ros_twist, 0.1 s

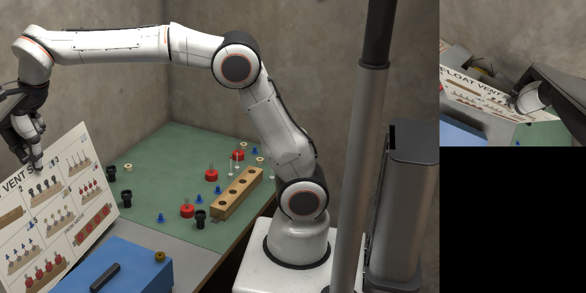R 678 142 311, -25 6 -97, 94 -23 -26, 0, tips 21 56 176, 23 75 178, 9 64 89, -14 61 79, -31 60 72. Base. Camera -35 1051 959, 24 -84 -49, -96 -27 -1

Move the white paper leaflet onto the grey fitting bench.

twist: {linear: {x: 0.132, y: -0.030, z: -0.092}, angular: {x: 0.00, y: 0.00, z: 0.00}}
gripper: {position: 0.000}
thumb: {thumb_x: 0.000, thumb_y: 0.000, thumb_z: 0.000}
index: {index_x: 0.000, index_y: 0.000, index_z: 0.000}
middle: {middle_x: 0.000, middle_y: 0.000, middle_z: 0.000}
ring: {ring_x: 0.000, ring_y: 0.000, ring_z: 0.000}
little: {little_x: 0.000, little_y: 0.000, little_z: 0.000}
cmd_vel: {linear: {x: 0.000, y: 0.000}, angular: {z: 0.00}}
